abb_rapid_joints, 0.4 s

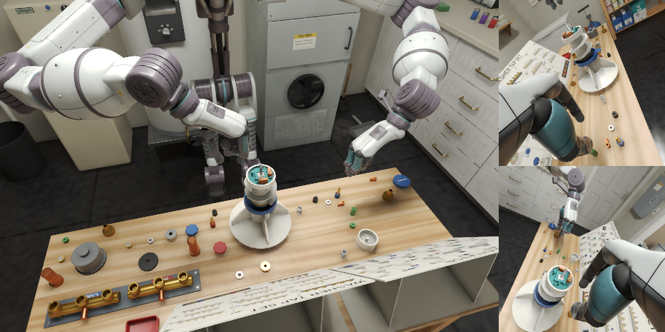R joints 67 49 -59 116 84 -66 -13, 570 -75 343, 1 3 -100, 30 95 3, 16, tips 21 33 153, 23 84 155, 9 54 91. L joints 48 70 -58 107 101 -51 -50, 541 318 174, 0 -3 -100, -33 94 -3, 17, tips 21 -32 153, 23 -84 155, 9 -54 93. Torso joints 565. Camera 1079 -138 835, -68 15 -72, 23 97 -2
T_ROB_R: MoveAbsJ [67.2,49.0,-59.3,115.9,83.9,-66.2,-13.4], vmax, fine, tool0;
T_ROB_R: g_MoveTo 15.7;
T_ROB_R: Set_thumb [21.3,32.7,153.1];
T_ROB_R: Set_index [23.1,83.7,155.1];
T_ROB_R: Set_middle [8.6,53.9,90.9];
T_ROB_L: MoveAbsJ [47.7,70.3,-57.9,106.7,100.5,-51.0,-50.3], vmax, fine, tool0;
T_ROB_L: g_MoveTo 16.6;
T_ROB_L: Set_thumb [21.3,-31.9,153.1];
T_ROB_L: Set_index [22.8,-83.8,154.7];
T_ROB_L: Set_middle [8.9,-54.0,93.1];
Set_torso [565.0];

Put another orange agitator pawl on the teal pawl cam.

T_ROB_R: MoveAbsJ [63.9,61.9,-56.1,119.2,88.9,-63.1,-16.5], vmax, fine, tool0;
T_ROB_R: g_MoveTo 16.0;
T_ROB_R: Set_thumb [21.1,32.4,153.1];
T_ROB_R: Set_index [23.1,83.5,155.0];
T_ROB_R: Set_middle [8.6,54.0,92.6];
T_ROB_L: MoveAbsJ [44.7,63.0,-60.7,97.7,101.8,-50.2,-63.1], vmax, fine, tool0;
T_ROB_L: g_MoveTo 16.8;
T_ROB_L: Set_thumb [21.4,-31.8,153.0];
T_ROB_L: Set_index [22.8,-83.9,154.7];
T_ROB_L: Set_middle [8.9,-54.0,93.2];
